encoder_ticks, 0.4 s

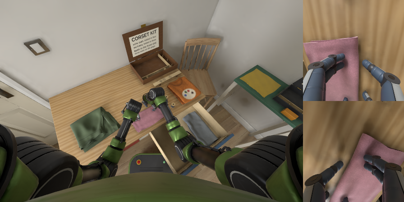R joints -24 11 87 22 -71 139, 518 10 820, -4 -9 -100, -45 -89 10, 48, tips 0 -33 146, 12 32 146, -12 32 146. L joints -20 -5 106 -24 -76 -135, 448 119 820, -10 -4 -99, 91 40 -11, 41, tips 0 30 146, 12 -29 147, -12 -29 147. Torso joints 658. Base. Head 0 60. Camera 99 0 1647, 50 0 -87, 0 -100 0
1771,2176,3035,2297,1240,3629,48,0,-33,146,12,32,146,-12,32,146,1815,1986,3256,1777,1180,513,41,0,30,146,12,-29,147,-12,-29,147,658,0,0,2048,2047,2731

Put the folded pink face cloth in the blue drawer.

1772,2177,3028,2297,1243,3627,46,0,-31,146,12,29,147,-12,29,147,1815,1987,3249,1777,1183,515,41,0,28,146,12,-27,147,-12,-26,147,657,0,0,2048,2049,2731
